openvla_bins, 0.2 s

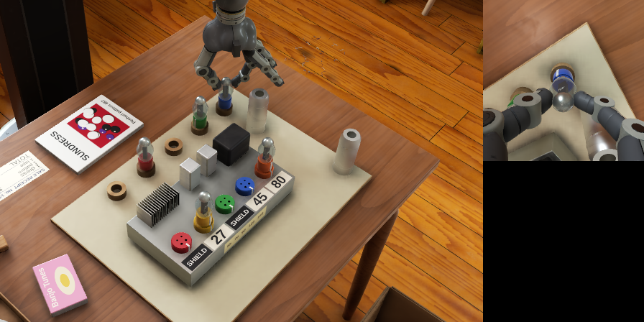R -34 -182 1512, -6 66 75, 96 -15 22, 21, tips 0 -24 175, 30 116 164, 0 21 177, -30 114 166. Camera 1131, 7 -65 -75

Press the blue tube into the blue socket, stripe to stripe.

128 121 119 128 128 128 11 128 128 128 128 125 130 128 128 128 128 125 130
